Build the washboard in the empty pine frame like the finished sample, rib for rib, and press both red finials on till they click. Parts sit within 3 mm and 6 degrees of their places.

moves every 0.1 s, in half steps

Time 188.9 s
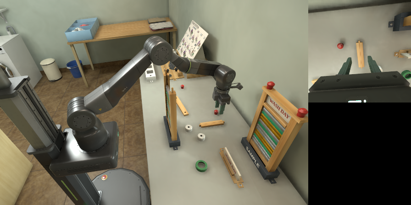C538 R576680445500600500511500401049e495578432

hold
hold
R499496498
R497496497
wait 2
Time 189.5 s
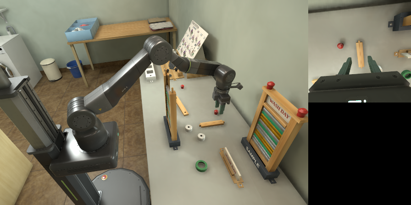C538 R576680445500600500511500401049e495577432

hold
R497522497
R497550497
R496574495
R495584497
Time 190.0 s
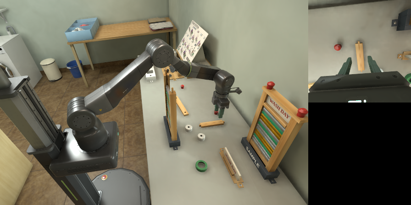C538 R576689445500600500511500401049e498582433

R495580497
R496568498
R499548498
R499532498
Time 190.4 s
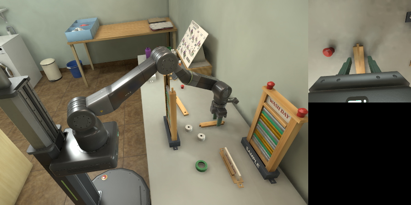C538 R576704444500600500511500401049e501591434

R499514498
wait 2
R499498498500500500460
R499498498500500500460
R499498498500500500460
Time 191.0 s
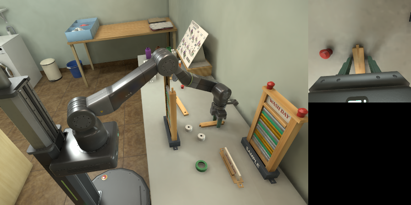C538 R576706444500600500511500401049e502592434

hold
hold
hold
R497498500500500500460
R497498500500500500490
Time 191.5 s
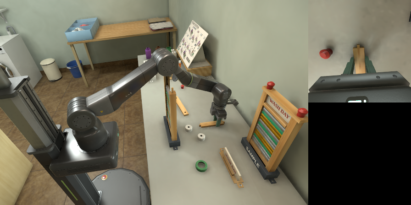C538 R576706444500600500511500401030e502592434

R499498498500500500490
R499498498500500500490
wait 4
R499472498
R496442498
R489410496
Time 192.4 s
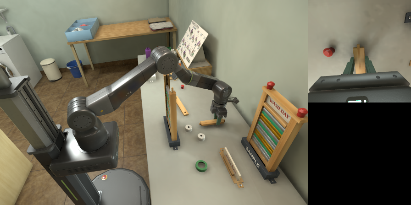C538 R576701444500600500511500401030e500588433

R478392493500504500500
R467378489500516500500
R457374487501530502500
R448376487501542502500
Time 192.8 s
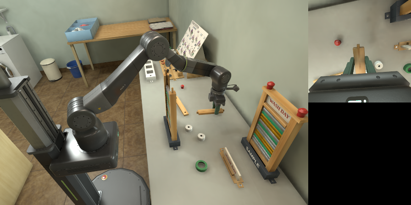C538 R569676443500600500500500400030e491569430

R443380484501548502500
R439382482501552502500
R436382482501554502500
R433384482501556502500
